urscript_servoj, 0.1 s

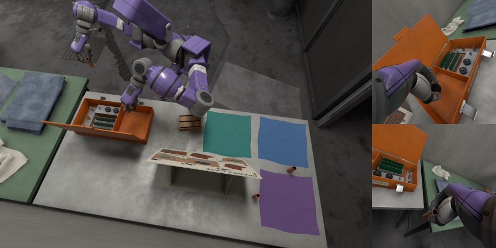R joints 146 75 -69 129 -91 98 -124, 429 -265 183, 0 0 -100, 100 -5 0, 12, tips 15 32 124, 23 58 125, 6 60 126, -10 43 56. L joints 133 45 -66 123 75 -99 68, 489 109 148, 0 0 -100, -100 10 0, 22, tips 15 -29 124, 24 -65 125, 6 -66 126, -10 -43 56. Torso joints 271. Base. Camera 754 623 955, -37 -27 -89, -59 80 1
servoj([2.5500, 1.3121, -1.2028, 2.2569, -1.5908, 1.7081, -2.1724]) # right
rq_move(224) # right
set_thumb([0.015, 0.032, 0.124]) # right
set_index([0.023, 0.058, 0.125]) # right
set_middle([0.006, 0.060, 0.126]) # right
set_ring([-0.010, 0.043, 0.056]) # right
servoj([2.3278, 0.7863, -1.1577, 2.1495, 1.3090, -1.7357, 1.1847]) # left
rq_move(198) # left
set_thumb([0.015, -0.029, 0.124]) # left
set_index([0.024, -0.065, 0.125]) # left
set_middle([0.006, -0.066, 0.126]) # left
set_ring([-0.010, -0.043, 0.056]) # left
set_torso([0.271])
set_base([0.000, 0.000, 0.0000])

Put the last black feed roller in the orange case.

servoj([2.5503, 1.3126, -1.2024, 2.2568, -1.5899, 1.7078, -2.1724]) # right
rq_move(255) # right
set_thumb([0.015, 0.045, 0.121]) # right
set_index([0.023, 0.055, 0.124]) # right
set_middle([0.006, 0.051, 0.123]) # right
servoj([2.3235, 0.6750, -1.1876, 2.0775, 1.2584, -1.7346, 1.2090]) # left
rq_move(237) # left
set_thumb([0.016, -0.048, 0.118]) # left
set_index([0.022, -0.057, 0.122]) # left
set_middle([0.006, -0.056, 0.122]) # left
set_base([0.000, 0.000, 0.0001])
